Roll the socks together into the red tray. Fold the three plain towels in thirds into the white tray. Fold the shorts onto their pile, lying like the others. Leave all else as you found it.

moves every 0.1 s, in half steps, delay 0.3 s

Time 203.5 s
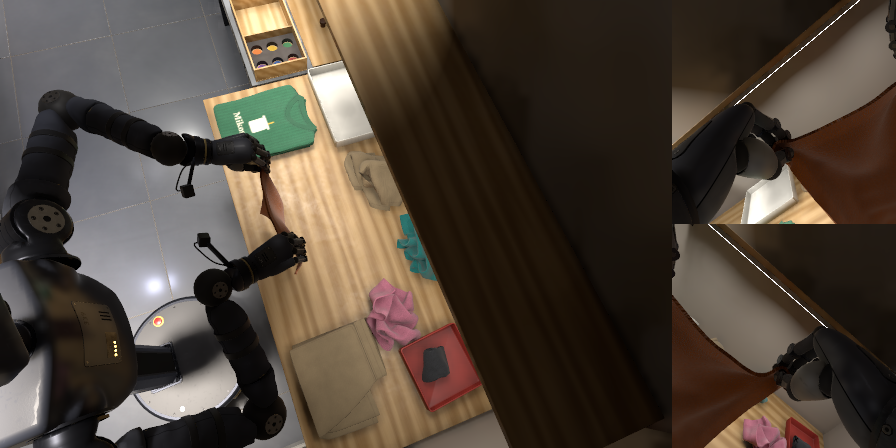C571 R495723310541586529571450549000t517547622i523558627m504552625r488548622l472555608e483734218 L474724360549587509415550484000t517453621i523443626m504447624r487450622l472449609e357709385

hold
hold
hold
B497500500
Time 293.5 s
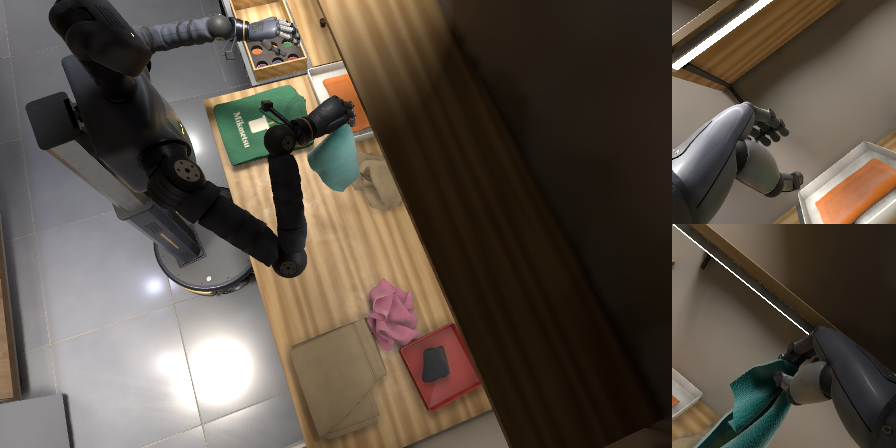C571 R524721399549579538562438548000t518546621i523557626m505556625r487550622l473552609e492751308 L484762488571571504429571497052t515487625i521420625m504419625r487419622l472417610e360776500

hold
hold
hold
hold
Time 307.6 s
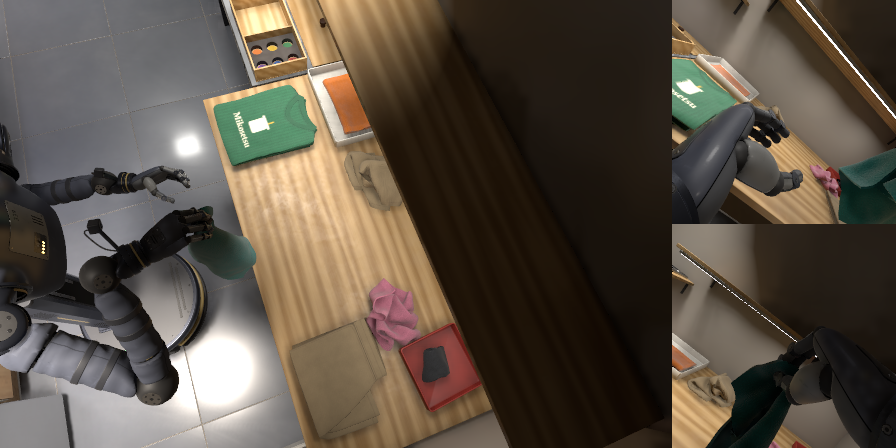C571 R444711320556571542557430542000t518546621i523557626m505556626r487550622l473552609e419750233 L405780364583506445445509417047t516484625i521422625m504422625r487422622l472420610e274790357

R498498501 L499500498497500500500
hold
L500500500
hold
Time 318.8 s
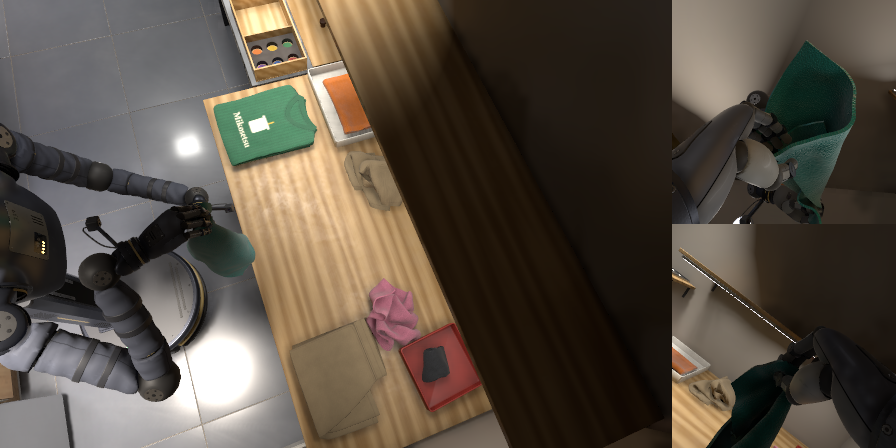C571 R444711322556571543557429542000t518546621i523557626m505556626r487550622l473552609e420750235 L437772328547418467509467594024t515471623i521432625m504431625r488431622l473429610e337794381

Lt499505502i500499501m500502501r500503500l500503500
Lt500502501i500499500m500501500
Lt501490497i500505499m500504499r500506500l500506500
Lt500500501i500500501m500501500
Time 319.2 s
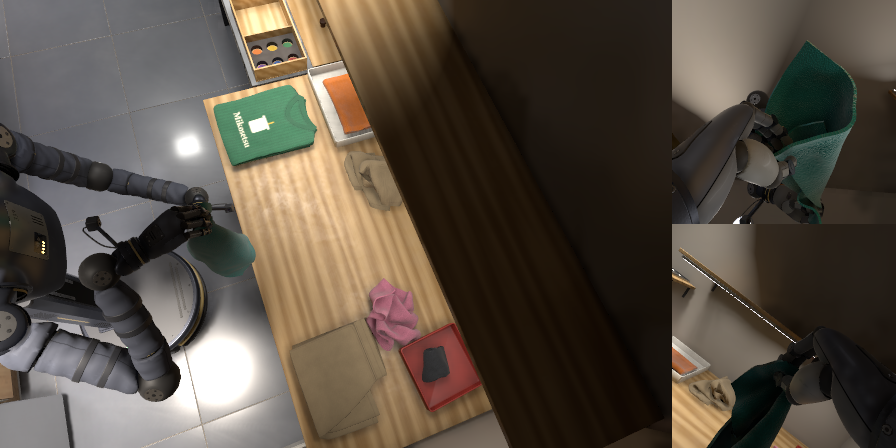C571 R444711322556571543557429542000t518546621i523557626m505556626r487550622l473552609e420750235 L437772328547418467509467594014t516465622i521438624m504434625r488433622l473431610e337794381

Lt501492497i500504499m500503499r500504500l500504499
Lt499506502i500498501m500499501
Lt501489496i500507498m500504499r500503500l500503500
Lt503477490i499514495m500507498
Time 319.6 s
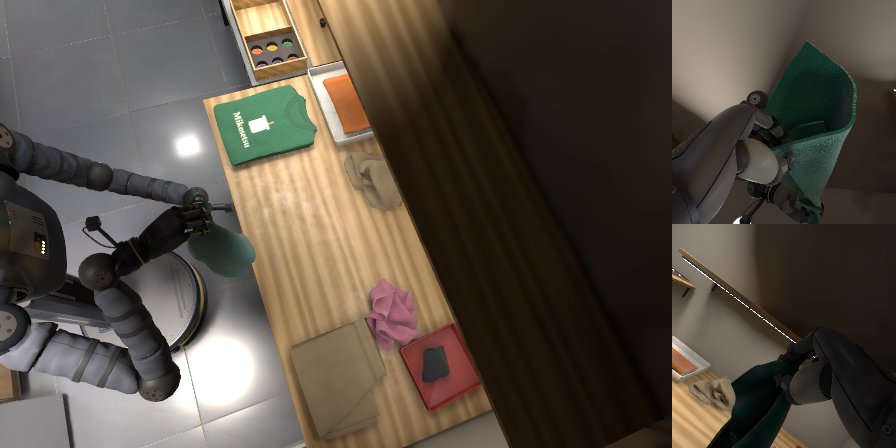C571 R444711322556571543557429542000t518546621i523557626m505556626r487550622l473552609e420750235 L437772328547418467509467594005t516459622i521441624m504438624r488439622l473437610e337794381

Lt504471484i499517492m501509496
Lt503478489i499515494m501505498r500502500l500502500
Lt504472484i500519492m500506498
Lt504471482i500520491m500507497r500502500l500502500
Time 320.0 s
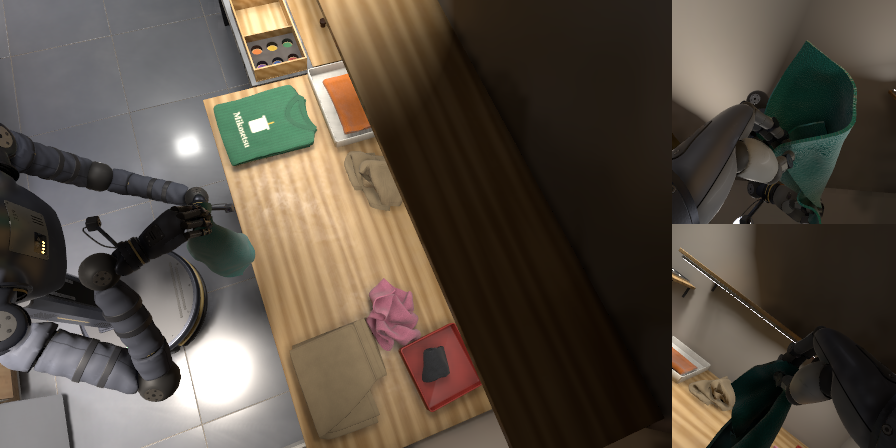C571 R444711322556571543557429542000t518546621i523557626m505556626r487550622l473552609e420750235 L437772328547418467509467594000t516457621i521442624m504441624r488442622l472440609e337794381

Lt504470482i499522491m500508497r500502500l500502500
Lm501508497r500502500
Lt504471482
Lt505470482i500523490r500502500l500501500
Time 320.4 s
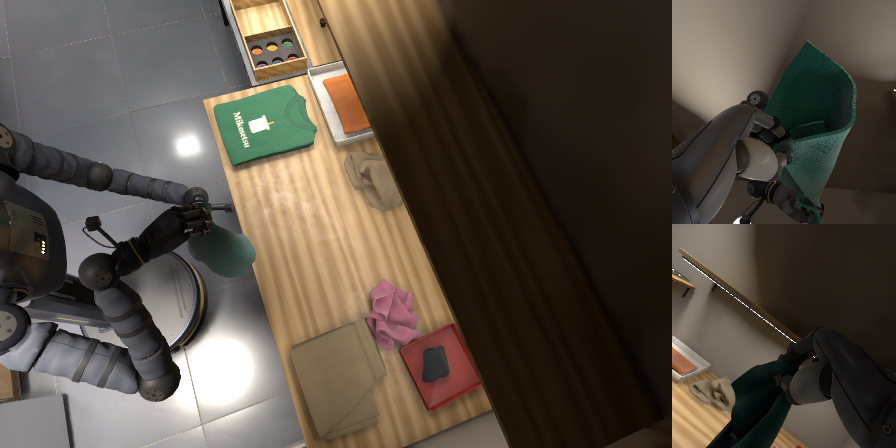C571 R444711322556571543557429542000t518546621i523557626m505556626r487550622l473552609e420750235 L437772328547418467509467594000t517454621i523442625m504444623r488445622l472443609e337794381

Lm501508497l500502500
hold
Lt503469481i496524489m500509496r500501500
Ll500501500
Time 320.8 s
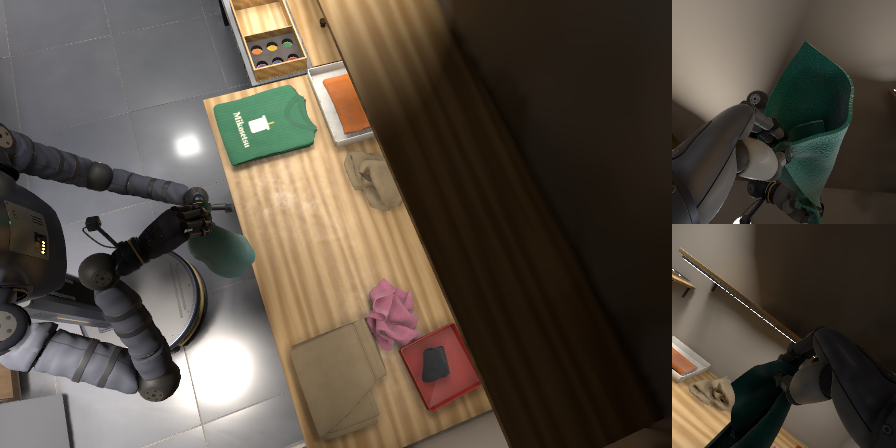C571 R444711322556571543557429542000t518546621i523557626m505556626r487550622l473552609e420750235 L437772328547418467509467594000t516454621i520442625m504444623r488446622l472444609e337794381

Lm501509496r500501500
Ll500501500
hold
hold
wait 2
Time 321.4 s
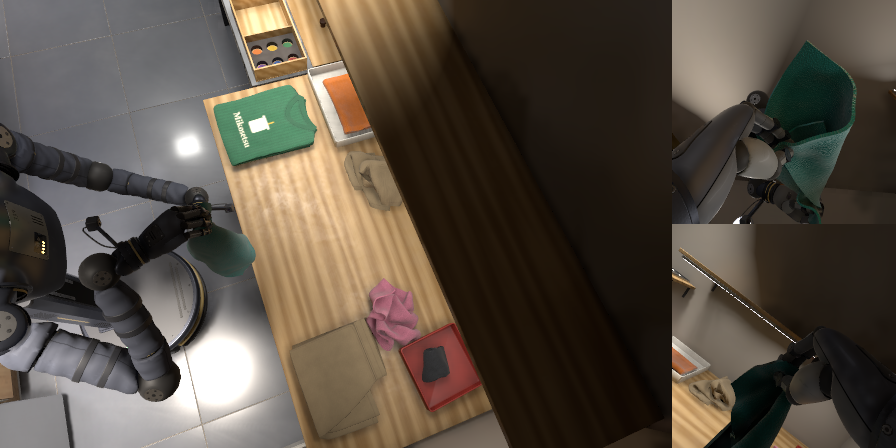C571 R444711322556571543557429542000t518546621i523557626m505556626r487550622l473552609e420750235 L437772328547418467509467594000t517453621i522442626m504445624r488448622l472446609e337794381

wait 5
R502500499 L498498504498502504500
R502500496 L495496507495506510500
R503500492 L494494511493510517500
R503500492 L492490515492514521500
R505500490 L490488519490516525500
R506502489 L492486521487518527500
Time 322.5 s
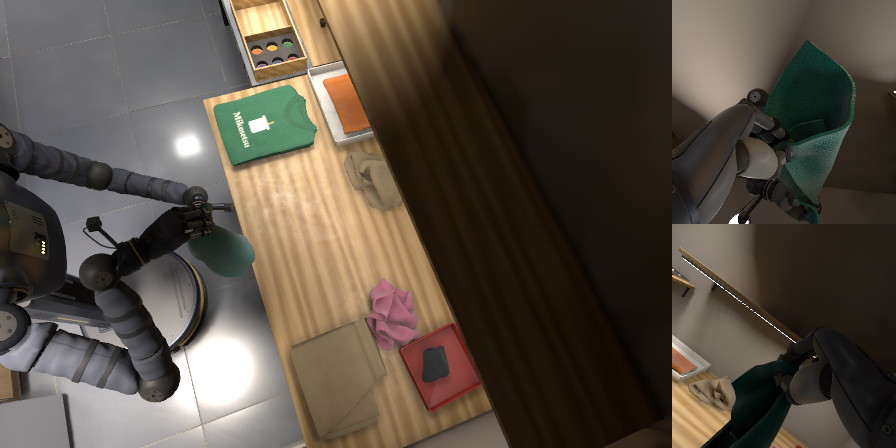C571 R444711321556571543557429542000t518546621i523557626m505556626r487550622l473552609e420750234 L437771329549419468511469594000t517453621i522442626m504445624r488449622l472447609e336794382

R506502489 L492486521487518527500
R506502489 L490484519488518529500
R506504489 L489484521488518529500
R505504490 L490484522487518527500
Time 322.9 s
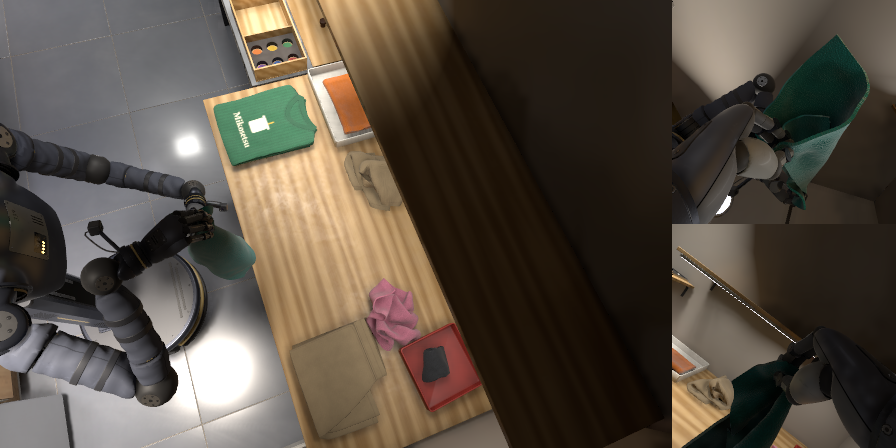C571 R445711319556571543557429543000t518546621i523557626m505556626r487550622l473552609e419751232 L435769333559426468527480594000t517453621i522442626m504444624r488449622l472447609e335793388

R503504492 L492484521487518527500
R505504493 L493482519487518527500
R506506492 L494482521487518527500
R506506492 L493480519487518527500
